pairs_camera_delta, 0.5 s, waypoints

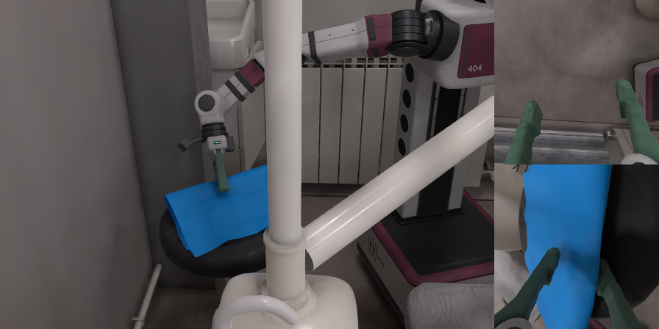R -63 55 1539, 15 98 -11, -13 13 98, 46. L 1230 -76 1442, 4 85 52, -97 16 -18, 100. Camera 1446, -4 -85 -52

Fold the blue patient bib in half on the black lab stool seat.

R: position x=-6 y=-17 z=+19 rotation rx=-0.1 ry=+0.0 rz=+0.0 grip=+10 | L: position x=+0 y=+0 z=+0
